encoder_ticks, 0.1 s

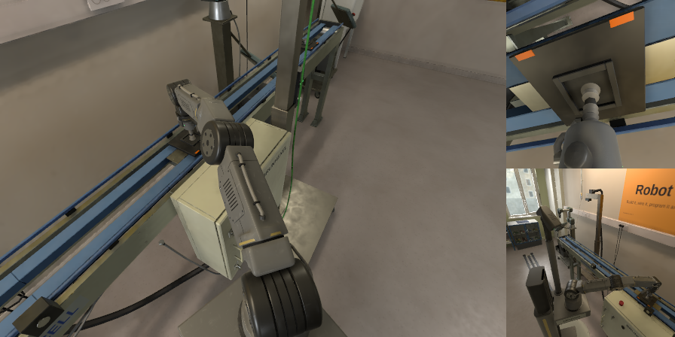R joints 21 68 26 39 -25 77 -21, 706 -147 17, 0 0 -100, -28 96 0, 0. Torso joints 486. Base. Head -38 48. Camera 2 103 630, 53 -41 -74, -62 -79 0
2291,2816,2343,2490,1768,2928,1807,0,486,0,0,2048,1616,2595

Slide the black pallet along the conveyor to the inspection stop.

2291,2824,2341,2491,1768,2919,1808,0,486,0,0,2048,1617,2595
